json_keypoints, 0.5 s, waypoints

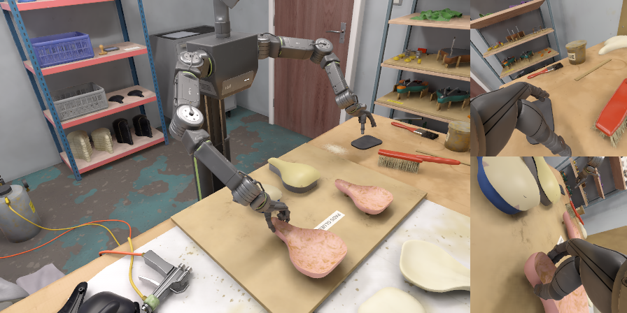R 586 -312 77, 34 -3 -94, 9 100 0, 39, tips 13 13 104, 20 63 105, 5 65 105, -8 33 53, -18 33 48. L 550 431 137, 39 -1 -92, -9 -100 -2, 81, tips 13 11 103, 20 -89 104, 5 -90 105, -8 -34 56, -18 -33 50. Base. Camera 1063 -960 831, -62 60 -51, 72 69 -6
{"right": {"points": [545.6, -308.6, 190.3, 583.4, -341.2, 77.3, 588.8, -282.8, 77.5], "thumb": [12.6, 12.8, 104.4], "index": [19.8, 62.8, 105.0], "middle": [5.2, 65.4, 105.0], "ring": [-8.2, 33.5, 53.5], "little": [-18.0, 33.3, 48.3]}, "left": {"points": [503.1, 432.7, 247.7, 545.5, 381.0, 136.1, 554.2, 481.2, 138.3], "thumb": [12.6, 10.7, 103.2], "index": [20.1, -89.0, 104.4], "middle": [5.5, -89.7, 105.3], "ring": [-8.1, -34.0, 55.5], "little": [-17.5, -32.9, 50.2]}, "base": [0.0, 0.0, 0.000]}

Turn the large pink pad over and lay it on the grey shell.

{"right": {"points": [545.4, -307.4, 220.0, 583.2, -331.3, 106.6, 587.2, -288.8, 107.0], "thumb": [13.3, 26.2, 102.5], "index": [19.7, 56.0, 103.9], "middle": [5.2, 56.6, 103.2], "ring": [-8.2, 33.4, 50.7], "little": [-17.6, 33.3, 45.7]}, "left": {"points": [498.3, 416.7, 281.8, 525.3, 341.6, 179.1, 564.3, 434.0, 171.1], "thumb": [13.1, 10.0, 103.4], "index": [20.1, -89.0, 104.6], "middle": [5.3, -89.3, 105.2], "ring": [-8.2, -34.0, 55.0], "little": [-17.8, -33.2, 49.8]}, "base": [-0.2, -0.2, 0.000]}
